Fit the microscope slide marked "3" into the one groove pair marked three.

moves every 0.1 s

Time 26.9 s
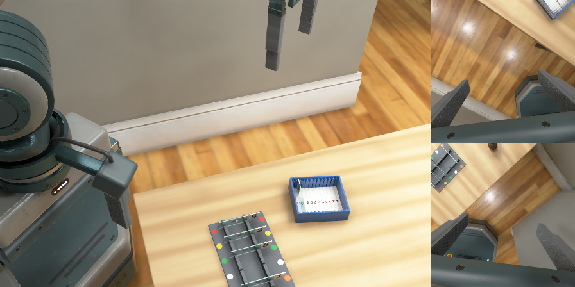C546 R464618317500600500447500415128e381562300 L535637444500600500447500415128e508579524

R499499500 L499499500500500500460
L497499496500499500460
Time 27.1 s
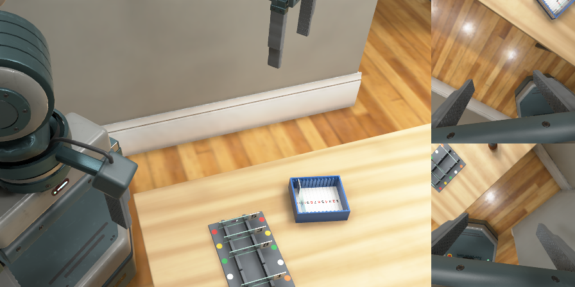C546 R464618317500600500447500415128e381562300 L535637444500600500447500415096e508579524

L495500488500497499460
R499499501 L492502476499495499460
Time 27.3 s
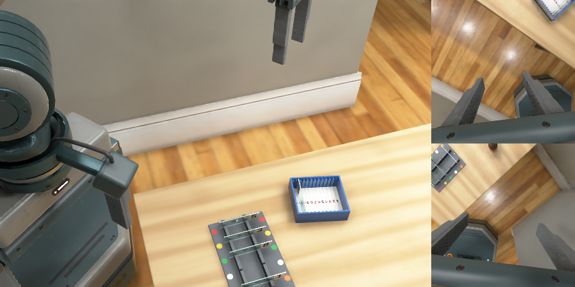C546 R464618318500600500447500415128e381562300 L534637442500600500449500414057e508579523

L489503465499493498460
L485505453499490498468
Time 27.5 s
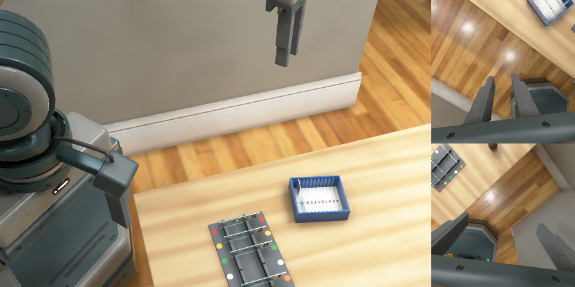C546 R464618318500600500447500415128e381562300 L532638436501600500452500412018e509580519

L482506443499488498500
L480508437499486497500
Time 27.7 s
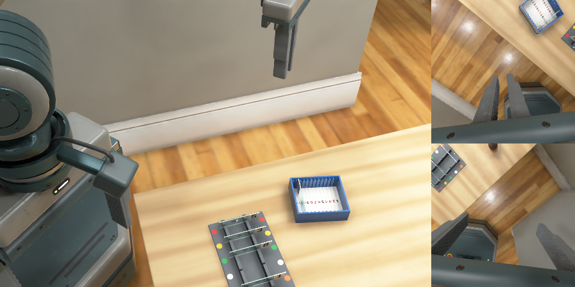C546 R464618318500600500447500415128e381562300 L530639426502600499459500409016e510581511

L480509434498485497500e501505440
L479510434498484496500e498505438
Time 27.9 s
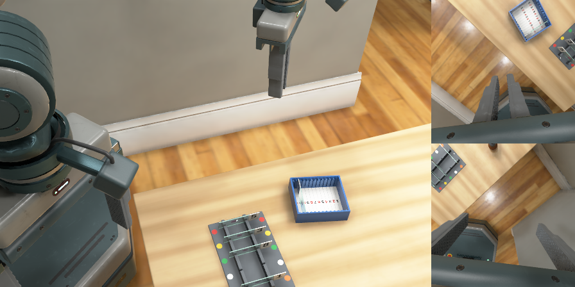C546 R464618317500600500447500415128e381562300 L527641414504600499467500405016e511582501

L480511434498483496500e495504436
L480513435499483496500
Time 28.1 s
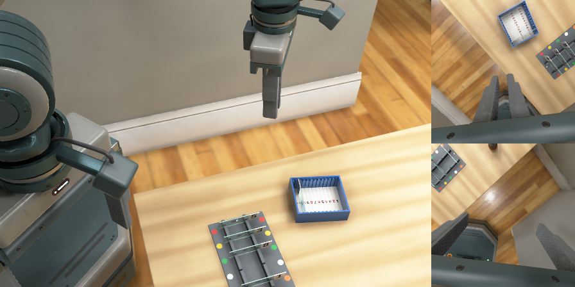C546 R464618317500600500447500415128e381561300 L524642406506600499474501403016e510583491

L480515435499482496500
L480518436499481496500
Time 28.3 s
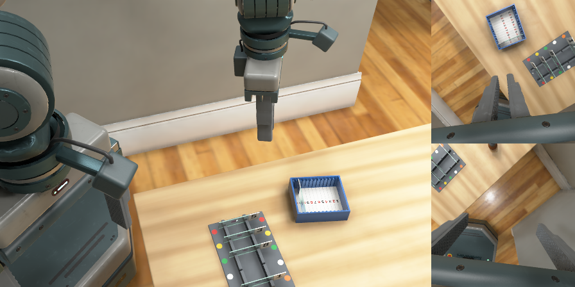C546 R464618317500600500447500415128e381562300 L520646392508600500487501401016e509584480

L481521437499479495500
L482525442499478495500
